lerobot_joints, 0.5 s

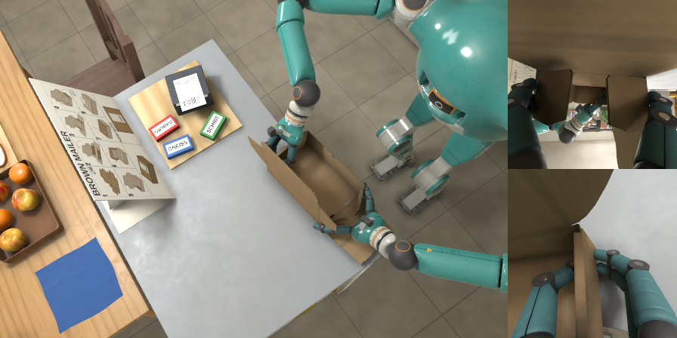R joints 103 71 -74 116 -128 57 -11, 619 -135 809, 62 24 -75, 11 -97 -22, 5, tips 0 -12 143, 12 8 143, -12 11 145. L joints 106 77 -88 102 -25 34 9, 545 82 817, 9 -85 -51, 100 9 2, 126, tips 0 87 139, 12 -83 141, -12 -88 138. Torso joints 327. Base. Camera 850 293 2018, -13 -34 -93, -84 54 -8
{"right_j1.pos": 103.2, "right_j2.pos": 71.4, "right_j3.pos": -73.8, "right_j4.pos": 115.6, "right_j5.pos": -127.6, "right_j6.pos": 57.3, "right_j7.pos": -10.8, "right_grip.pos": 4, "right_thumb_x.pos": 0.0, "right_thumb_y.pos": -11.9, "right_thumb_z.pos": 142.8, "right_index_x.pos": 11.5, "right_index_y.pos": 8.2, "right_index_z.pos": 143.4, "right_middle_x.pos": -11.5, "right_middle_y.pos": 11.2, "right_middle_z.pos": 144.6, "left_j1.pos": 105.6, "left_j2.pos": 77.1, "left_j3.pos": -87.9, "left_j4.pos": 101.8, "left_j5.pos": -25.3, "left_j6.pos": 33.6, "left_j7.pos": 8.7, "left_grip.pos": 100, "left_thumb_x.pos": 0.0, "left_thumb_y.pos": 86.6, "left_thumb_z.pos": 138.6, "left_index_x.pos": 11.5, "left_index_y.pos": -83.3, "left_index_z.pos": 140.8, "left_middle_x.pos": -11.5, "left_middle_y.pos": -88.2, "left_middle_z.pos": 138.3, "t1.pos": 326.9, "forward.pos": 0.0, "left.pos": 0.0, "turn_left.pos": 0.0}

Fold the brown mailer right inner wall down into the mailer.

{"right_j1.pos": 103.5, "right_j2.pos": 70.2, "right_j3.pos": -74.7, "right_j4.pos": 117.3, "right_j5.pos": -132.6, "right_j6.pos": 61.0, "right_j7.pos": -9.3, "right_grip.pos": 0, "right_thumb_x.pos": 0.0, "right_thumb_y.pos": 1.8, "right_thumb_z.pos": 135.7, "right_index_x.pos": 11.5, "right_index_y.pos": -0.2, "right_index_z.pos": 139.9, "right_middle_x.pos": -11.5, "right_middle_y.pos": -5.0, "right_middle_z.pos": 137.7, "left_j1.pos": 105.8, "left_j2.pos": 77.0, "left_j3.pos": -88.2, "left_j4.pos": 102.0, "left_j5.pos": -25.4, "left_j6.pos": 33.0, "left_j7.pos": 9.2, "left_grip.pos": 100, "left_thumb_x.pos": 0.0, "left_thumb_y.pos": 80.0, "left_thumb_z.pos": 141.7, "left_index_x.pos": 11.5, "left_index_y.pos": -76.2, "left_index_z.pos": 143.9, "left_middle_x.pos": -11.5, "left_middle_y.pos": -76.9, "left_middle_z.pos": 144.3, "t1.pos": 326.9, "forward.pos": 0.0, "left.pos": 0.1, "turn_left.pos": 0.0}
